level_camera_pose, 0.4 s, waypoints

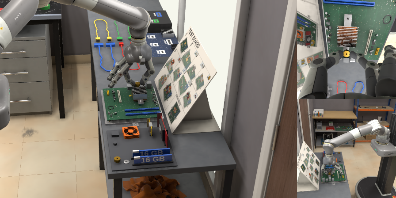R -18 1027 1816, 0 100 0, -99 0 -16, 17, tips 0 -21 176, 30 114 166, 0 19 178, -30 113 165. Camera 1106, 1 52 85, 100 -3 0
R495757704500600500401500484017t500500500i500500500m500500500r500500500

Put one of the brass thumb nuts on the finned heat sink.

R495759704500600500401500484003t500502499m500496499
